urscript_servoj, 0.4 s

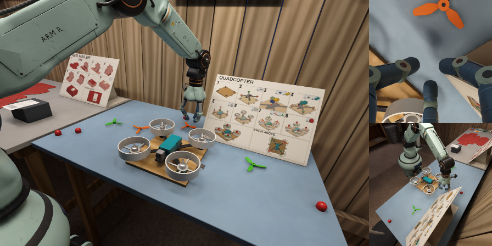R joints 18 41 72 3 57 48, 560 -194 84, 0 -1 -100, 38 -92 1, 26, tips 0 -23 146, 17 10 146, -17 10 146. Torso joints 218. Base. Camera -109 -419 406, 83 33 -45, 40 -92 7
servoj([0.3216, 0.7204, 1.2510, 0.0580, 1.0009, 0.8293])
rq_move(209)
set_thumb([0.000, -0.023, 0.146])
set_index([0.017, 0.010, 0.146])
set_middle([-0.017, 0.010, 0.146])
set_torso([0.218])
set_base([0.000, 0.000, 0.0000])

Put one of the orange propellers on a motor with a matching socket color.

servoj([0.2640, 0.8169, 1.1203, 0.0495, 1.0260, 1.0314])
rq_move(206)
set_thumb([0.000, -0.022, 0.147])
set_index([0.019, 0.011, 0.147])
set_middle([-0.019, 0.011, 0.147])
set_base([0.000, 0.000, 0.0001])
